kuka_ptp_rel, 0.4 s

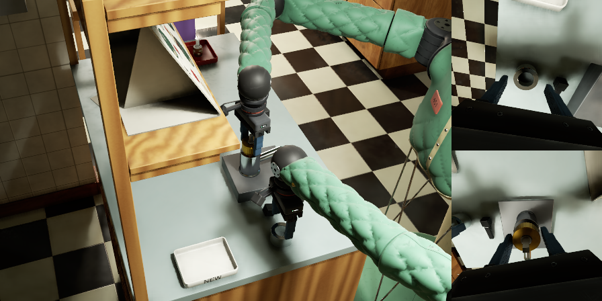R joints 96 31 -87 109 -84 94 -123, 697 -4 141, 0 0 -100, 36 -93 0, 57. L joints 105 54 -106 122 95 -82 76, 650 222 68, 0 1 -100, 17 -99 0, 76. Torso joints 568. Base. Camera 933 1125 1185, -11 -72 -68, -99 14 1

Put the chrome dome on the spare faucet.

R: PTP_REL {A1 -0.05, A2 -0.04, A3 0.05, A4 0.00, A5 0.05, A6 0.10, A7 -1.55}
R: GRIP(36.3)
